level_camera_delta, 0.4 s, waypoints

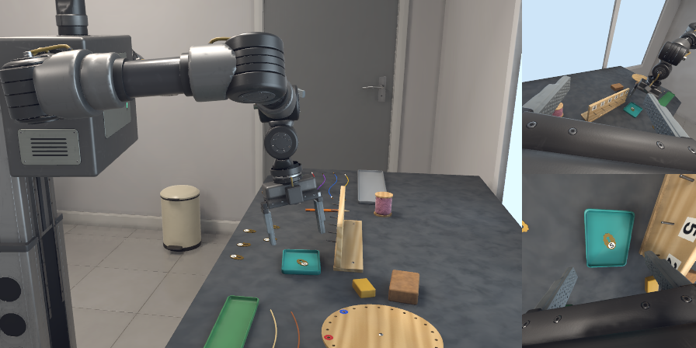R 77 435 1062, 17 98 -8, 96 -15 22, 102. L 67 188 1493, 55 7 -83, -83 2 -55, 110. Camera 515, 0 27 96, 100 0 0

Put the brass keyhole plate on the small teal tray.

R464462486520523492508 L500500500
